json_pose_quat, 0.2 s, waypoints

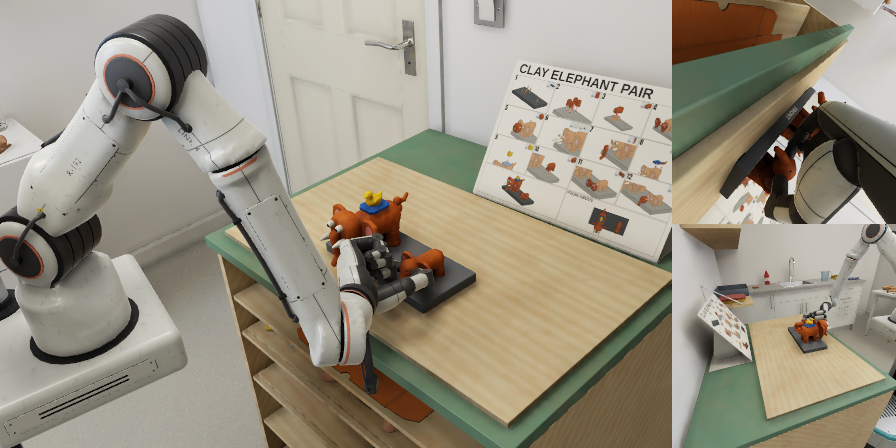R 585 -173 72, 99 10 -11, -12 97 -22, 14, tips 26 42 154, 24 91 157, 9 64 89, -15 61 79, -31 60 72. Base. Camera 64 -934 730, 38 76 -52, 86 -50 -11
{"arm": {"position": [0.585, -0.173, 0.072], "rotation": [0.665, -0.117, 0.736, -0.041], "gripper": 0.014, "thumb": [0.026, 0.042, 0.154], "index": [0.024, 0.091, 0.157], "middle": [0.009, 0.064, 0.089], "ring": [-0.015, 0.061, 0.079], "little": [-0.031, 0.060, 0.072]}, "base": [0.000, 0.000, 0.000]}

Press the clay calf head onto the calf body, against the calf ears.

{"arm": {"position": [0.584, -0.173, 0.072], "gripper": 0.012, "thumb": [0.026, 0.041, 0.154], "index": [0.024, 0.092, 0.157], "middle": [0.009, 0.063, 0.089], "ring": [-0.015, 0.062, 0.079], "little": [-0.030, 0.059, 0.073]}}
